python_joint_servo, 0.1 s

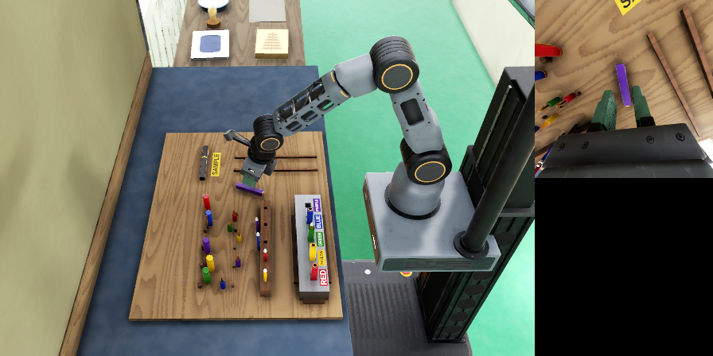R joints 0 18 113 -11 35 32, 515 -19 73, 25 -11 -96, -40 -92 0, 27. Torso joints 500. Base. Camera 466 934 1088, 0 -68 -73, -100 0 -1
arm.servo_j([-0.004, 0.319, 1.976, -0.198, 0.605, 0.567])
arm.gripper.move(0.027)
torso.move(0.500)
base.move(0.000, 0.000, 0.000)

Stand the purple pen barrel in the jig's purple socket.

arm.servo_j([-0.032, 0.276, 2.084, -0.353, 0.465, 0.737])
